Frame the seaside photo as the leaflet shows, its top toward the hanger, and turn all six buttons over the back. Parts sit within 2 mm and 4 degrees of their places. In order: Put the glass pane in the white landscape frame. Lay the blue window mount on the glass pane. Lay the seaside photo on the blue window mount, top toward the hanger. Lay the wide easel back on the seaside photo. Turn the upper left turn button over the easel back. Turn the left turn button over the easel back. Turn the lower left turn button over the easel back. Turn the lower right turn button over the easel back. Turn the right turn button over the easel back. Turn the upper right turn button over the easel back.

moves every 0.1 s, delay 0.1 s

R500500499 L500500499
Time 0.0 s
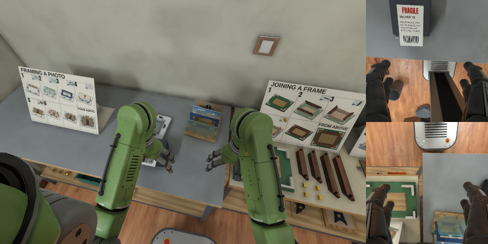C553 R542650309500600500402500519126t518426647i518574647m482574647r482426647e551615238 L473650315500600500598500480126t518574647i518426647m482426647r482574647e453614246 E511553

B501503504
B504510513
B507520526
B511530539
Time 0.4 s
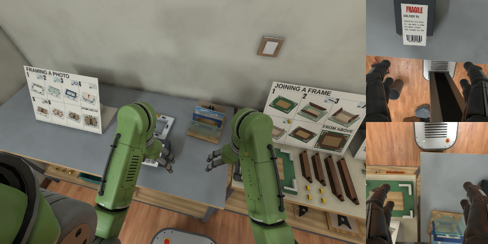C553 R541650310499600500402499519126t518426647i518574647m482574647r482426647e550615238 L472649316500600500598500480126t518574647i518426647m482426647r482574647e452614247 E511553

B513538549
B515545558
B517551566
B518555571
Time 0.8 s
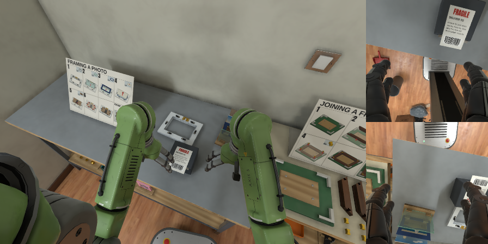C553 R541650309500600500402500519126t518426647i518574647m482574647r482426647e550615238 L472650315500600500598500480126t518574647i518426647m482426647r482574647e452614246 E511553

B518557574
B517557574
B517556573
B517553568
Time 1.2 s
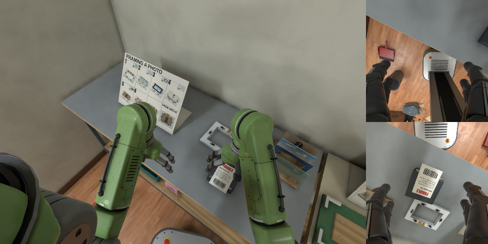C553 R542650309500600500402500519126t518426647i518574647m482574647r482426647e554615234 L472650315500600500598500480126t518574647i518426647m482426647r482574647e456614245 E511553

B516547561
B513540553
B511532542
B508522530
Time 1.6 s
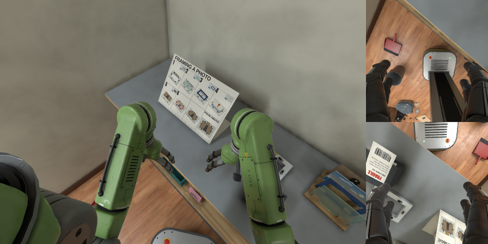C553 R543650308500600499402501519126t518426647i518574647m482574647r482426647e554615234 L473650314501600499598499480126t518574647i518426647m482426647r482574647e456614244 E511553

B505512517
hold
hold
hold
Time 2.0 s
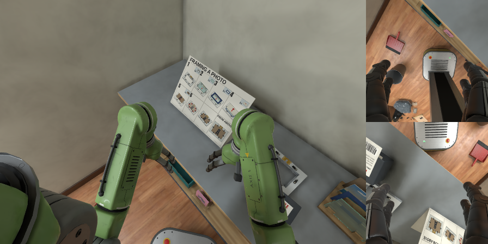C553 R543650309500600500402500519126t518426647i518574647m482574647r482426647e552615237 L474650315501600500598499480126t518574647i518426647m482426647r482574647e454614245 E511553

hold
hold
hold
E488500
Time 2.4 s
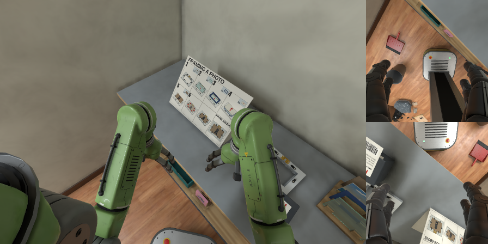C553 R542650309500600500402500519126t518426647i518574647m482574647r482426647e550615238 L472650315500600500598500480126t518574647i518426647m482426647r482574647e453614246 E511553

E462501
E429502
E397503
E374504
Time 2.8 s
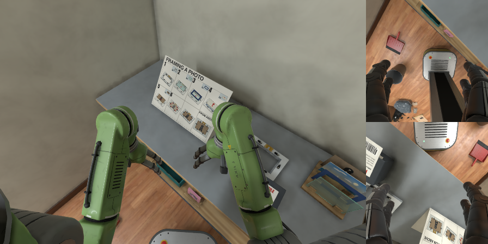C553 R526650316500600500400500501126t518426647i518574647m482574647r482426647e548615247 L457650309500600500600500499126t518574647i518426647m482426647r482574647e451614237 E500553

E363504
E365504
E380504
E408503
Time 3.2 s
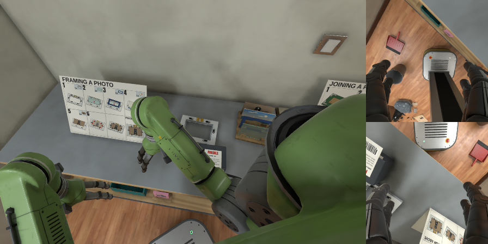C554 R475649316500600500416500445126t518426647i518574647m482574647r482426647e531614271 L421649272500600500584500554126t518574647i518426647m482426647r482574647e455614208 E467554

E444502
hold
hold
hold
